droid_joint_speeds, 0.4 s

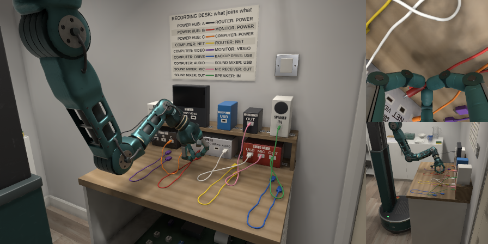R joints 2 14 102 -40 -83 -113, 541 -95 44, 31 -7 -95, -30 94 -16, 6, tips 0 -12 137, 7 4 134, -11 7 137. Torso joints 651. Base. Camera -258 -480 430, 85 46 -26, 47 -88 -2

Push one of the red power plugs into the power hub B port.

[-0.19, 0.33, 0.40, -0.06, -0.69, -0.48, 1.00, 0.000, 0.006, -0.004, -0.007, -0.002, -0.004, 0.005, -0.005, -0.007, 0.000, 0.000, 0.000, 0.000]
